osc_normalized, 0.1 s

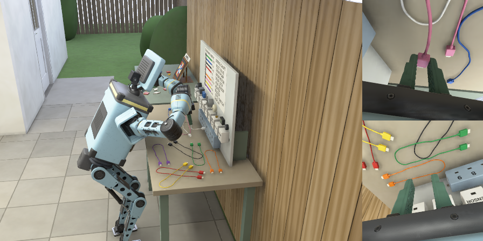R 405 -322 252, 20 -6 -98, 30 95 0, 30. L 565 214 81, 20 47 -86, -91 41 1, 19. Base. Camera -300 -2218 1160, 29 87 -41, 95 -32 0

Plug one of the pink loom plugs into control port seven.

[0.000, 0.000, 0.000, 0.000, 0.000, 0.000, 0.46, -0.011, -0.144, 0.007, 0.003, 0.001, -0.131, 1.00, 0.000, 0.000, 0.000]
